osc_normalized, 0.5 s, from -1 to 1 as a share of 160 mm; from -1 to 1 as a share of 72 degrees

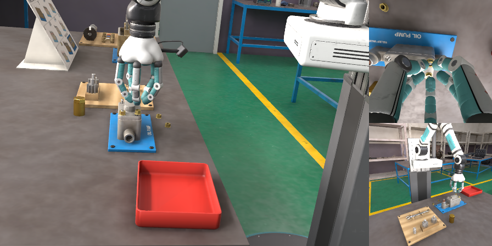R 528 194 119, 0 0 -100, 58 81 0, 21, tips 0 -19 147, 18 -6 146, 11 15 147, -11 15 146, -18 -6 146. Camera 346 1198 441, 6 -94 -35, -99 -10 9

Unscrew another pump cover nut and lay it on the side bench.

[0.001, 0.000, 0.035, -0.002, -0.001, -0.777, 0.73, 0.000, 0.000, 0.000, 0.000, 0.000, 0.000, 0.000, 0.000, 0.000, 0.000, 0.000, 0.000, 0.000, 0.000, 0.000]
